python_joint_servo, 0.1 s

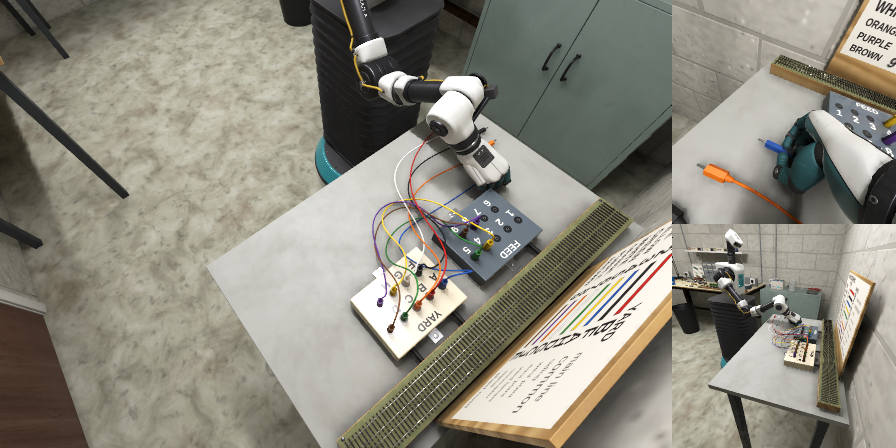R joints 43 9 83 27 -82 9, 649 -216 -4, 1 37 -93, 100 1 1, 0, tips 18 35 106, 18 58 108, 7 43 74, -10 40 66, -21 39 59. Torso joints 270. Base. Camera 829 -791 694, -40 26 -88, 62 78 -5
arm.servo_j([0.758, 0.157, 1.452, 0.470, -1.435, 0.161])
arm.gripper.move(0.000)
arm.move_thumb(0.018, 0.035, 0.106)
arm.move_index(0.018, 0.058, 0.108)
arm.move_middle(0.007, 0.043, 0.074)
arm.move_ring(-0.010, 0.040, 0.066)
arm.move_little(-0.021, 0.039, 0.059)
torso.move(0.270)
base.move(0.000, 0.000, 0.000)

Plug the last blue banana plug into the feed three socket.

arm.servo_j([0.760, 0.159, 1.434, 0.476, -1.436, 0.161])
arm.move_thumb(0.018, 0.037, 0.105)
arm.move_index(0.019, 0.054, 0.106)
arm.move_middle(0.007, 0.043, 0.072)
arm.move_ring(-0.010, 0.040, 0.064)
arm.move_little(-0.021, 0.040, 0.057)
